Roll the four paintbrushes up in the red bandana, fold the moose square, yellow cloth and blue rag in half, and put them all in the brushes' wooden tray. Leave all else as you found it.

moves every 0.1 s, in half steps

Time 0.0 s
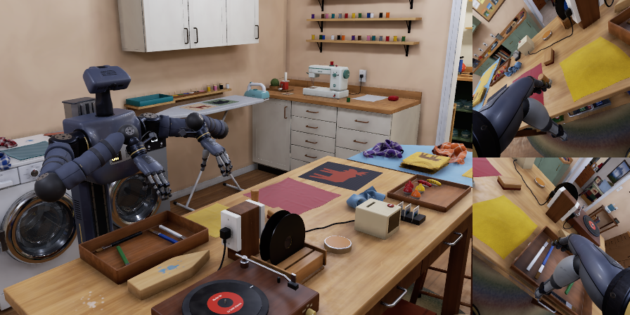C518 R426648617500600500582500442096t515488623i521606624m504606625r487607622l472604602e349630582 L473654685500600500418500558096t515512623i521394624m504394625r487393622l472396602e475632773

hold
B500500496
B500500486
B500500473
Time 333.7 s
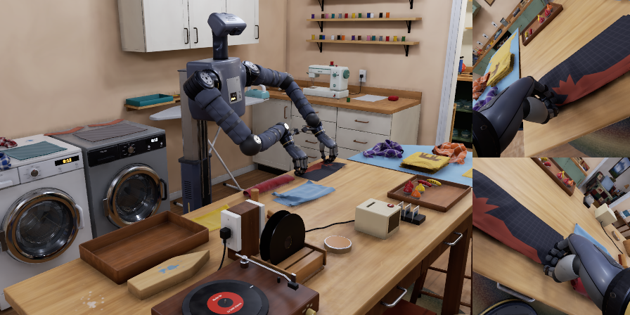C518 R572682759500600500572500431008t515535624i521558625m504557625r487560621l472560609e511633707 L613682802500600500426500567007t515463625i521441625m504442625r487442622l472440609e566590879

Rt500505500i500495500m500495500r500495500l500495500 Lt500495500i500505500m500505500r500505500l500505500
Rt499505500i500494500m500495500r500495500l500495500 Lt500495500i500506500m500505500r500505500l501505500
Rt499505500i500494500m500495500r500495500l500495500 Lt500494500i500506500m500505500r500505500l501505500
Rt500505500i500494499m500494500r500495500l500495500 Lt500494500i500507499m500506500r500505500l500505500
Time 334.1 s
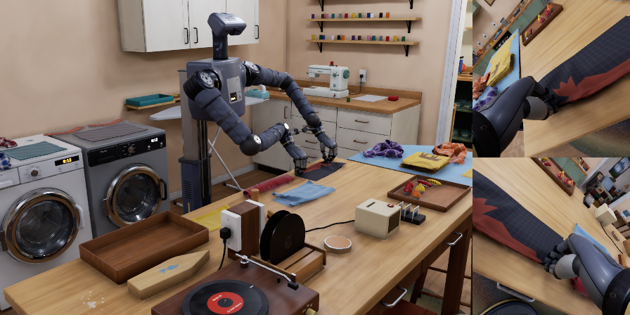C518 R572682759500600500572501431000t515539625i521552626m504551626r487554621l472553609e511633707 L613682802500600500426500567000t515460626i521446626m504448626r487448622l473446609e566590879

Rt500507499i500494498r500495500l500495500 Lt500494499i500504499m500501500r500505500l500505500
Rt501508498i499494498m500498499r500495500 Lt501480493i499514495m501506497
Rt502522491i498487495m501494497 Lt503467486i498521491m501510495
Rt504534483i498480491m501491494l501500500 Lt505458479i497525488m501513494
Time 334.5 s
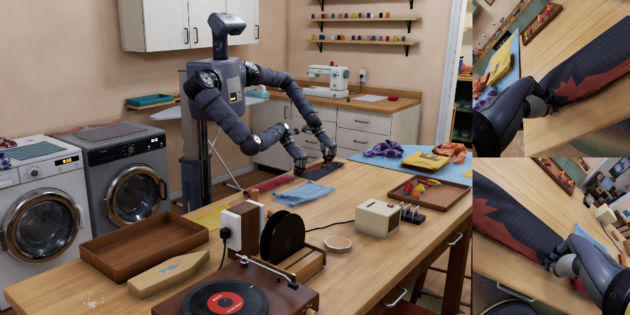C518 R572682759500600500572501431000t514539626i521551626m504549626r487548622l472549609e512633707 L613682802500600501426500567000t515459626i521446627m504450626r487453622l472451609e566590879

R500502500t505538480i498478490m501489494
hold
hold
hold
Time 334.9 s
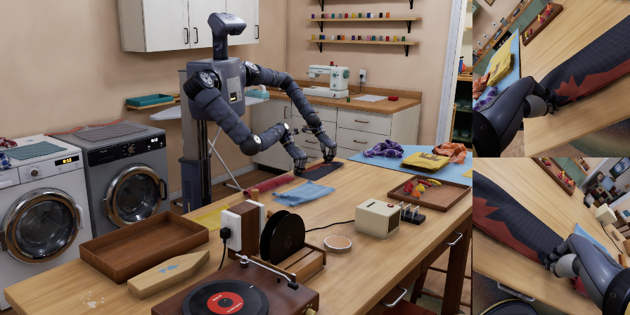C518 R572682759499600500572501431000t514541625i521550625m502549625r487547622l473549609e511633707 L613682802500600501426500567000t517458626i523446627m505451626r487453622l472451609e566590879

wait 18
R500500500
R500494498 L500496500
R502486498 L500488500
R502476496 L502478498
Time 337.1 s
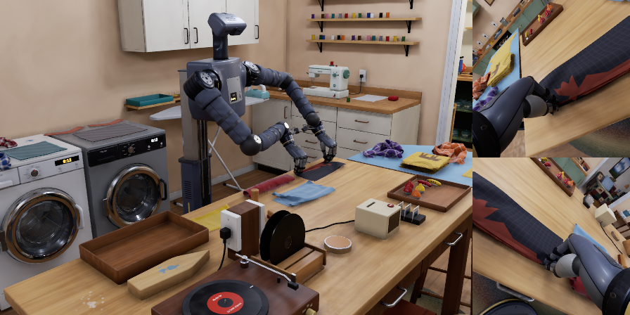C518 R572681759499600500572501431000t514541625i522550626m502549626r487547622l473549609e512633707 L613681802500600501426499567000t517458626i523446627m505451626r487453622l472451609e566590879

R502468496 L504468496
R504462494e515484491 L506460494
R508456492e525472485 L507454490
R511450489e531464480 L511450491
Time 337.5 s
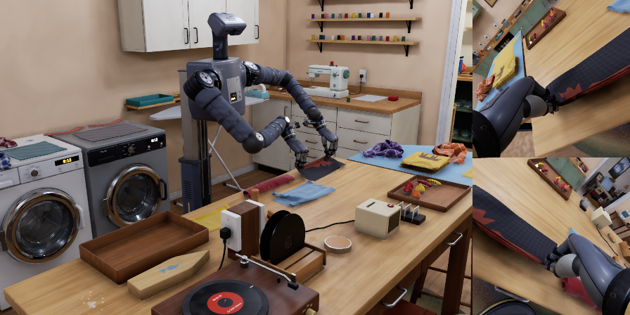C518 R573673758500600501572501431000t514541625i522550626m502549626r487547622l473549609e515629705 L614673801500600501426500567000t517458626i523446627m505451626r487453622l472451609e566586881

R511448487e531458478 L513448489
R513448487498500500500e531454480 L515448487498500500500
R515450485498500498500e531452480 L515450485498500498500
R515454485e529452480 L515454485498500498500
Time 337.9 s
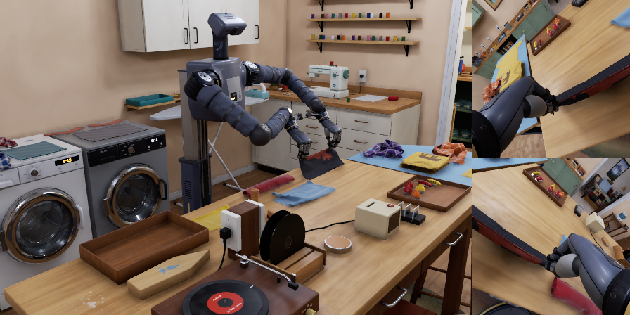C518 R576661755501600500573499431000t514541625i522550626m502549626r487547621l473549609e522619700 L617661798501600500426501567000t517458626i523446627m505451626r487453622l472451609e566583881

R515458485498500500500e525454481 L515458487
R513464487e523456485 L513464487498500498500
R511468489498500498500e517464487 L511468487
R511474491e511474491 L511472491
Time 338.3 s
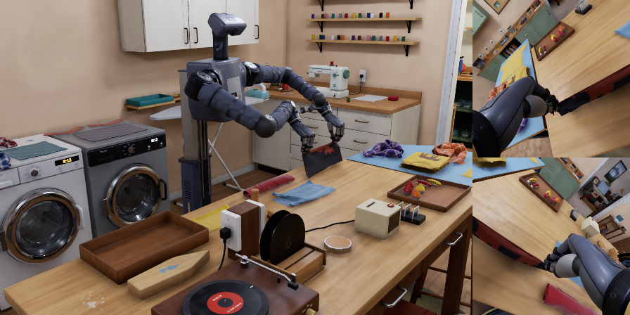C518 R579653752501600498573498431000t514541625i522550626m502549626r487547621l473549609e527610696 L620653795502600499426502567000t517458626i523446627m505451626r487453622l472451609e567582881

R508478492e508478492 L508478492
R506484492e508478492 L506484494
R504488494e508478492 L504488494
R502494498 L502494496498500498500
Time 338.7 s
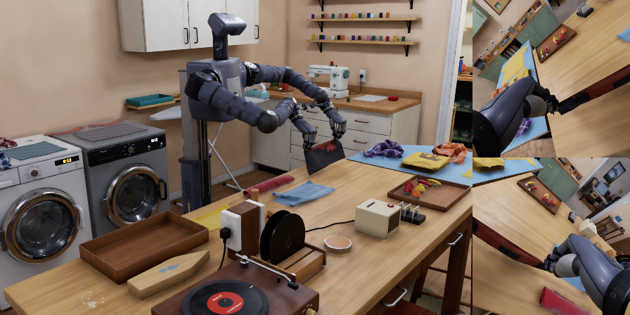C518 R581649750502600498573498431000t514541625i522550626m502549626r487547621l473549609e529605695 L622649793502600499426502567000t517458626i523446627m505451626r487453622l472451609e567581880

hold
L500500500500500500500
hold
hold
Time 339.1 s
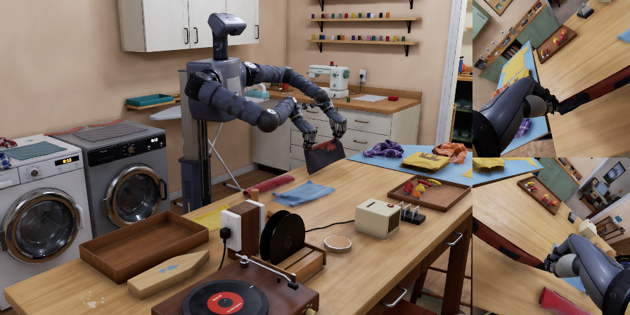C518 R581649750502600498573498431000t514541625i522550626m502549626r487547621l473549609e529604695 L622649793502600498426503567000t517458626i523446627m505451626r487453622l472451609e567581880

hold
hold
hold
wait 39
R498496492 L496496494
